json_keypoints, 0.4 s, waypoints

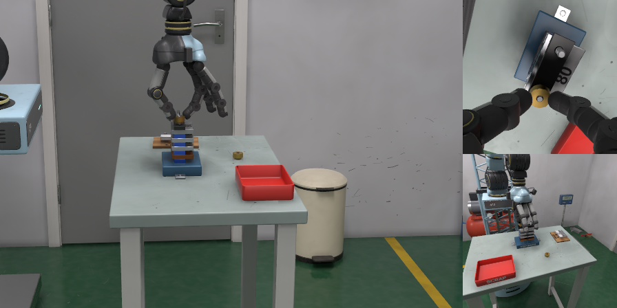R 495 71 148, 1 0 -100, 95 30 0, 17, tips 0 -21 175, 30 95 177, 0 19 177, -30 96 175. Camera 361 -1657 533, 14 95 -27, 99 -14 1
{"arm": {"points": [494.5, 71.1, 267.8, 477.7, 65.2, 147.7, 512.6, 76.3, 147.8], "thumb": [0.0, -20.7, 174.6], "index": [30.3, 94.9, 176.6], "middle": [0.0, 19.2, 176.9], "ring": [-30.3, 96.4, 175.5]}}

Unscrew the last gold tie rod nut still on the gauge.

{"arm": {"points": [495.0, 70.3, 267.0, 489.3, 61.1, 147.0, 500.5, 79.6, 147.0], "thumb": [0.0, -19.7, 174.6], "index": [30.3, 105.8, 170.7], "middle": [0.0, 14.1, 175.8], "ring": [-30.3, 106.2, 170.5]}}
